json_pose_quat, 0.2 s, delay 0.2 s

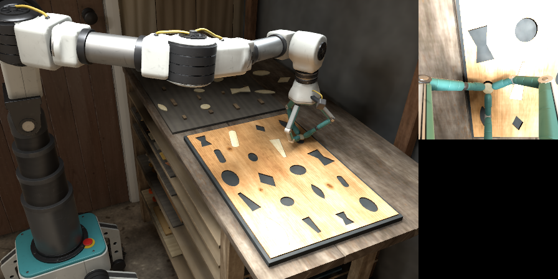R 708 -374 13, 3 -2 -100, -82 57 -4, 17, tips 0 -14 167, 14 7 167, -13 7 167. Base. Camera 33 -1200 716, 35 75 -56, 91 -42 0
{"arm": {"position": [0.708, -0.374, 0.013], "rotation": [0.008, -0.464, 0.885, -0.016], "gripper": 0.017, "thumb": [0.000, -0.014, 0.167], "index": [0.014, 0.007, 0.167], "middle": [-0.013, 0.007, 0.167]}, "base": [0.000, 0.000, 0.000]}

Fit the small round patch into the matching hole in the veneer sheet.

{"arm": {"position": [0.709, -0.372, 0.005], "rotation": [0.007, -0.461, 0.887, -0.016], "gripper": 0.002, "thumb": [0.000, -0.011, 0.165], "index": [0.009, 0.005, 0.165], "middle": [-0.008, 0.004, 0.165]}}
